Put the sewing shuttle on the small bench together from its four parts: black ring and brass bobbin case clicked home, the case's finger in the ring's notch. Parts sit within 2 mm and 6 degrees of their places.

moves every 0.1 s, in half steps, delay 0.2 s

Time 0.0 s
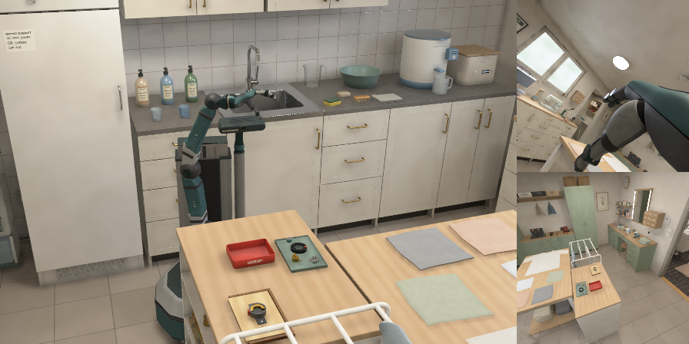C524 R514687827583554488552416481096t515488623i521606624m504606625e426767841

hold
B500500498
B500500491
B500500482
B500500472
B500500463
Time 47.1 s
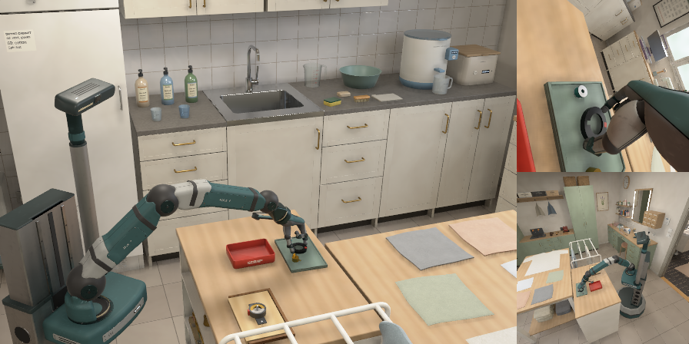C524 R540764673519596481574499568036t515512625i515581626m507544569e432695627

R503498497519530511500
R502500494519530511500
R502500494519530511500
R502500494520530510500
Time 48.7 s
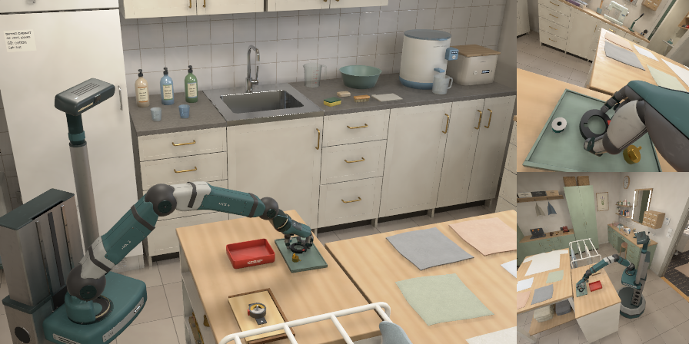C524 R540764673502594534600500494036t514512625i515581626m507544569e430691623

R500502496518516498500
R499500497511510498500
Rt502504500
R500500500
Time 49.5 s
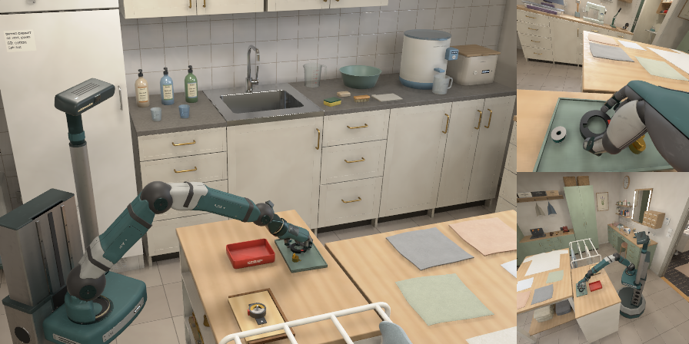C524 R539764673509589545598500481039t515510625i515584626m507544569e428689622

Rt500497500i500504500
Rt500497500
hold
Rm500500502
Rt500499500m500500504
hold
Rm499500503
hold
Rt500498500i500502500
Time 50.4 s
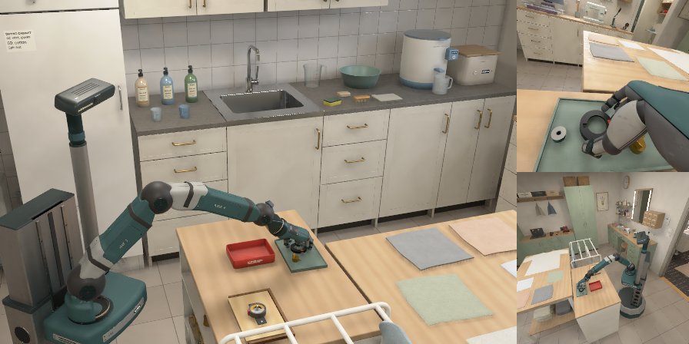C524 R539764673509589545598500481042t515508625i515585626m506543573e428689622

R500494500m500500501
R500488500
R500482500
R500482500
R500486500491492501500
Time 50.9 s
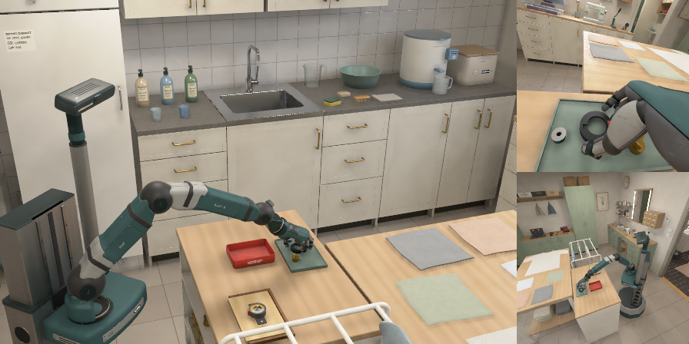C524 R539763673509589545598500481044t515506625i515587626m506543574e427688622

R501492503480482503500
R500496504475474504500
R500498506476474502500
R500496506477472500500
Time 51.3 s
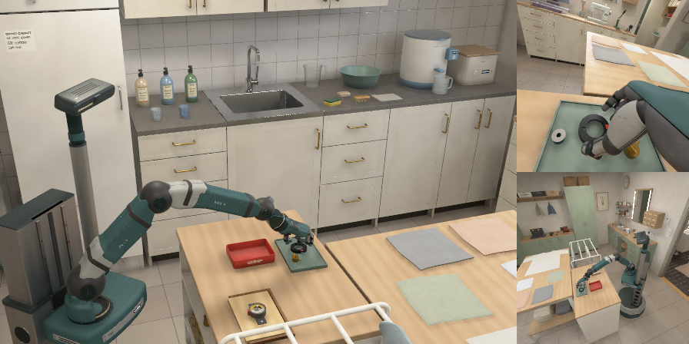C524 R540760673505592538599500489044t515506625i515587626m506543574e429690623

R500496506477472500500
R498496506477472500500
R498496506477472498500
R497498507480472497500
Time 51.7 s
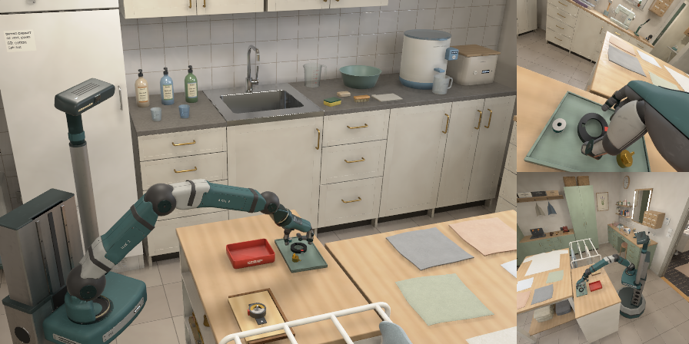C524 R539760673499598522600499509044t515506625i515587626m506543574e431692624

R497498507481472495500
R498496506481470493500
R496496505479470492500
R496498505481470493500
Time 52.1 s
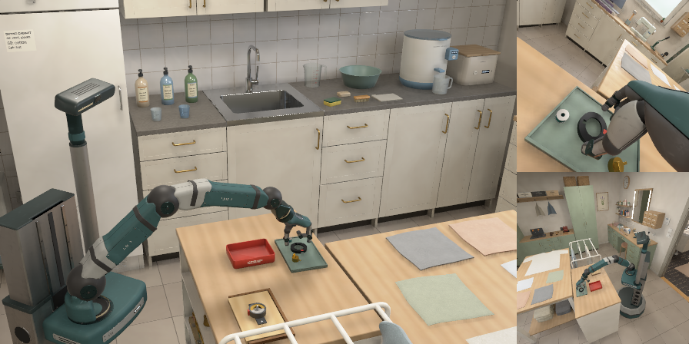C524 R539759674499600505595499532044t515506625i515587626m506543574e432694626

R496498505481472493500
R496498505482472491500
R496498505483472489500
R494498504483470487500
